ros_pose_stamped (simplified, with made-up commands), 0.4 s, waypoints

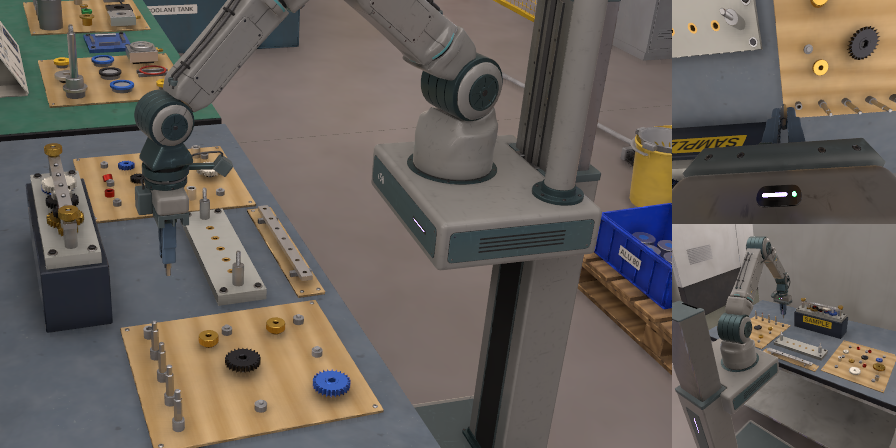R 604 160 129, 1 0 -100, -6 100 0, 9. Base. Camera 768 1485 870, -28 -84 -46, -96 29 5
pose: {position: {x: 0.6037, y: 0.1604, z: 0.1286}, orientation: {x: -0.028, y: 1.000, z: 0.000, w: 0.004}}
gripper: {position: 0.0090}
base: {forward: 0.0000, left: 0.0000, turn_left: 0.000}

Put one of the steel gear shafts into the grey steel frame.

pose: {position: {x: 0.4827, y: 0.0482, z: 0.1137}, orientation: {x: -0.028, y: 1.000, z: -0.001, w: 0.001}}
gripper: {position: 0.0000}
base: {forward: 0.0002, left: 0.0000, turn_left: 0.000}
